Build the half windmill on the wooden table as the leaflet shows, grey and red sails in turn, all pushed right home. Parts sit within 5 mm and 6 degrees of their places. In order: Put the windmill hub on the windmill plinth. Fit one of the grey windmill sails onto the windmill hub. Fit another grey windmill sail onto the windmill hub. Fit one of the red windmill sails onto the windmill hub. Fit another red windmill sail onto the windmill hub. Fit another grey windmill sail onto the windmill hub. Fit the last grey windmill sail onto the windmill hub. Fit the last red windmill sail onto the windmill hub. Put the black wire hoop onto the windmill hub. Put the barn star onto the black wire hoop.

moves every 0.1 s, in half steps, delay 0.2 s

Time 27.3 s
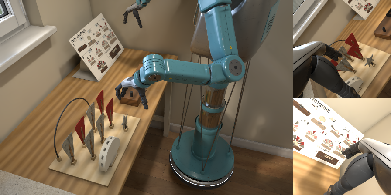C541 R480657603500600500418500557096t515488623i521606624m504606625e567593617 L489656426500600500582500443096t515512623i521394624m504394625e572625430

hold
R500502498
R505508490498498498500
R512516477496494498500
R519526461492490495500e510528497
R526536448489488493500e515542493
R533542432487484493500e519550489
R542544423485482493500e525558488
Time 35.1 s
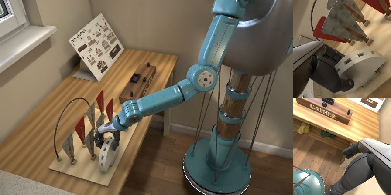C541 R594688557513591462415530543096t515488623i521606624m504606625e678642544 L461704409492597475595500470033t516479624i521431626m504430625e551633430

Lt500496500i500500499m500505500
Lt500501500m500505500
Lt500497499i500504499m500501499
Lt501488497i500510498m500503498
L500498500t502480495i499514497m500504498
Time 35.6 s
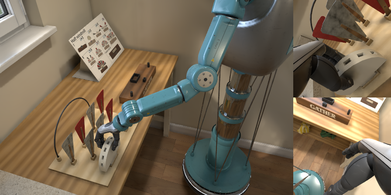C541 R594688557513591462415530543096t515488623i521606624m504606625e678642544 L461704410492597475595500469027t515477624i521435625m504435625e551633430

L500484500t502478494i499514496m500506498
L502466502i499514496e516506501
L509446517
L520430537i500515495
L532426554
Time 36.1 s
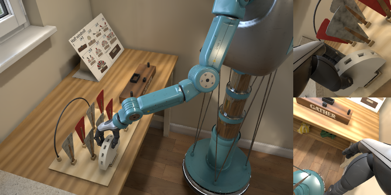C541 R594688557513591462415530543096t515488623i521606624m504606625e678642544 L462698411492597475595500469025t515475624i521435625m504435625e555634430

L538430566
L539436576
L539442582
L536450590
L532458596e524514532
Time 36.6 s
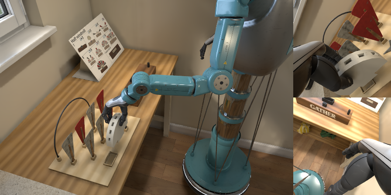C541 R594688557513591462415530543096t515488623i521606624m504606625e678642544 L471680428492596475595500470025t515475624i522436625m504435625e569639434

L527470602e516510523
L521480607e507504510
L517488609e496502506
L515494609e489506517
L511500610e481508523
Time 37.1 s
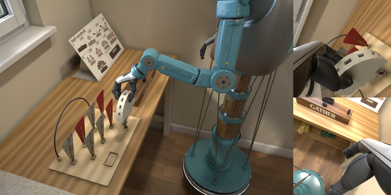C541 R594688557513591462415530543096t515488623i521606624m504606625e678642544 L478673455492596475595500470025t515475624i522436625m504435625e572641439

L509504610e476508532
L507506608e470506534
L507510608e469506540
L505510608e465504542
L505510610e463502549
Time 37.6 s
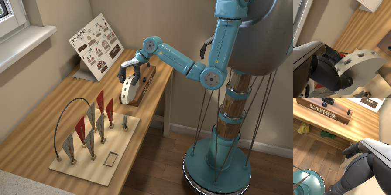C541 R594688557513591462415530543096t515488623i521606624m504606625e678642544 L481674484492596475595500470025t515475624i522436625m504435625e566643448

L503510610e459498551
L503512608e457494553
L503512608e453490553
L503512608e452486555
L503510608e452482561
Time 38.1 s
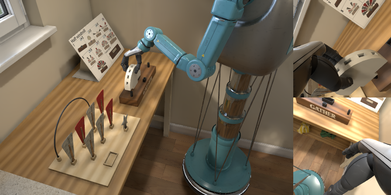C541 R594688557513591462415530543096t515488623i521606624m504606625e678642544 L482678514492596475595500470025t515475624i522436625m504435625e554642462

L503510606e452476565
L502510596e454472559
L499510580e457472553
L500506556e470478538
L500502534e484486525
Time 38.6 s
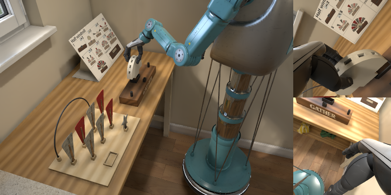C541 R594688557513591462415530543096t515488623i521606624m504606625e678642544 L482681541492596475595500470025t515475624i522436625m504435625e542636478

L501500516e493492511
L500500506
hold
hold
L500510500
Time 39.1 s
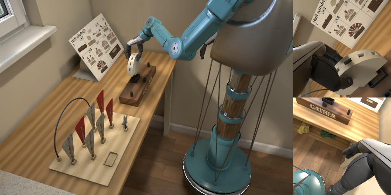C541 R594688557513591462415530543096t515488623i521606624m504606625e678642544 L482681544492597475595500470025t515475624i522436625m504435625e540634482

L500522498502498500500
L500530498i498516494
L498532500504498500500
L498528500
L500522500
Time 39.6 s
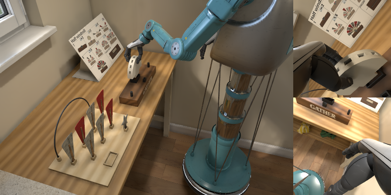C541 R594688557513591462415530543096t515488623i521606624m504606625e678642544 L482687544492597477596500471025t515475624i521436625m504435625e541634482

L500520500
L500520500
L500518500
L500516500
L500510500
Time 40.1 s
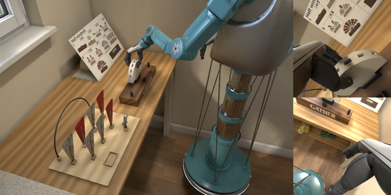C541 R594688557513591462415530543096t515488623i521606624m504606625e678642544 L482693544493597477596500471025t515475624i521436625m504435625e542634483

hold
hold
L500502500498500502500t502484496i500512496m500504499
L500502500496500502500t501495499i500504499m500501500
Lt500501500i500499500m500499500
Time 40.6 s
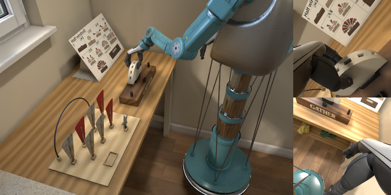C541 R594688557513591462415530543096t515488623i521606624m504606625e678642544 L482695544492597477596501471025t515475624i521436625m504435625e542634484

Lt500501500m500499500
L500500500t500501500i500498500m500498500
L500498500t500502500i500498500m500497500
L500486500t500504500i500493500m500494500
L500470498
L497448490t500501500e485500481
